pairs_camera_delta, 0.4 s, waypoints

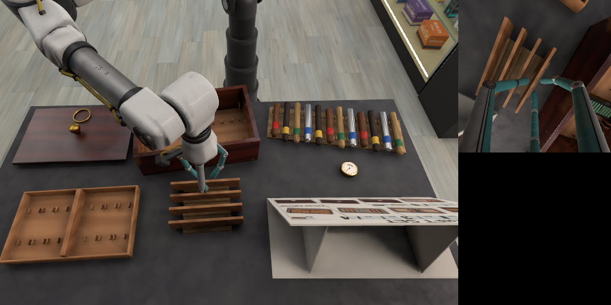R -61 69 707, 2 53 85, -5 -84 53, 29, tips 0 -21 199, 18 10 199, -18 10 199. Base. Camera 1541, -2 -53 -85

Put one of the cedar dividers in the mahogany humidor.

position x=+0 y=+0 z=+1 rotation rx=+0.0 ry=+0.0 rz=+0.0 grip=-9 thumb thumb_x=+0 thumb_y=+4 thumb_z=+0 index index_x=-4 index_y=-2 index_z=+0 middle middle_x=+4 middle_y=-2 middle_z=+0
